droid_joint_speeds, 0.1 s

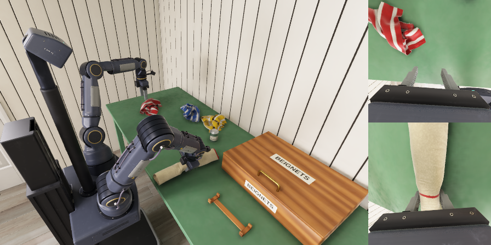R joints 7 27 7 109 6 44 -5, 431 -138 31, 0 45 -89, 0 -89 -45, 46. L joints 8 16 -12 74 -16 83 -18, 452 421 201, 0 0 -100, 0 -100 0, 60. Torso joints 409. Base. Camera 31 -784 794, 44 71 -55, 85 -53 -1

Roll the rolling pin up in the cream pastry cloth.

[-0.02, 0.01, 0.00, 0.01, 0.00, -0.02, 0.01, 0.66, 0.00, 0.00, 0.00, 0.00, 0.00, 0.00, 0.00, 0.46, 0.000, 0.000, 0.000, 0.00]
